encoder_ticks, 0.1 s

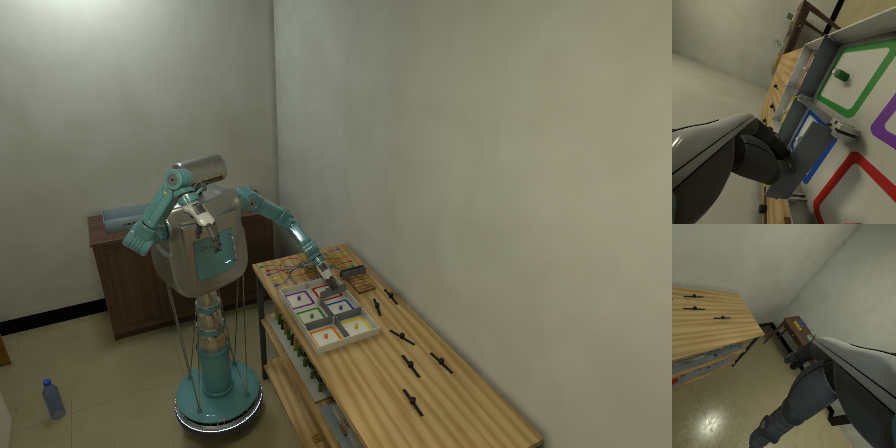R joints 115 31 -50 71 66 -115 30, 506 -258 638, 0 0 -100, 100 0 0, 96, tips 15 -12 123, 21 106 124, 4 106 125. L joints -10 54 -7 105 23 -34 4, 440 434 79, 30 31 -90, -91 37 -17, 0, tips 15 -43 124, 21 -54 125, 4 -54 125. Torso joints 446. Base. Camera 1710 -957 1406, -60 66 -46, 73 68 3
3352,2404,1482,2859,2793,737,2388,96,15,-12,123,21,106,124,4,106,125,1932,2657,1970,3247,2309,1660,2094,0,15,-43,124,21,-54,125,4,-54,125,446,0,0,2048

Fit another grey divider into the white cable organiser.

3352,2403,1482,2858,2793,738,2388,96,15,-12,123,21,106,124,4,106,125,1947,2658,1957,3232,2324,1667,2089,0,22,-85,96,19,-24,108,5,-38,115,446,0,0,2048
